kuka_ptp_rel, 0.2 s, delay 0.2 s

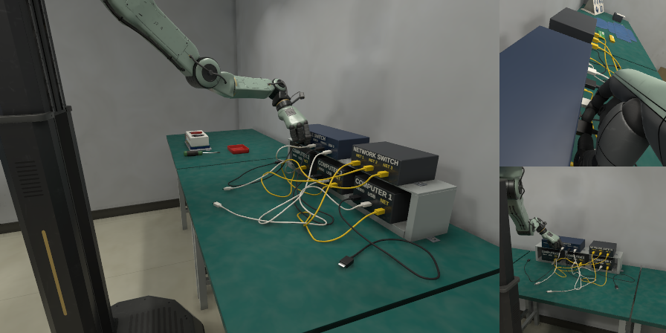R joints -19 41 44 -41 -91 124, 743 66 951, 28 -7 -96, -13 -99 3, 7, tips 16 39 128, 24 75 132, 8 54 76, -14 51 67. Torso joints 794. Base. Camera 206 -922 1211, 28 91 -30, 95 -30 -2

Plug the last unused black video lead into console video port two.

PTP_REL {A1 0.04, A2 -0.05, A3 0.12, A4 0.02, A5 -0.02, A6 -0.07}
GRIP(13.2)
SET_thumb({thumb_x 1.9, thumb_y 0.7, thumb_z 0.2})
SET_index({index_x 0.9, index_y 0.8, index_z -0.8})
SET_middle({middle_x 0.0, middle_y 0.5, middle_z 3.1})
SET_ring({ring_x 0.0, ring_y -0.8, ring_z 4.1})
SET_base({forward -0.2, left 0.0, turn_left 0.05})
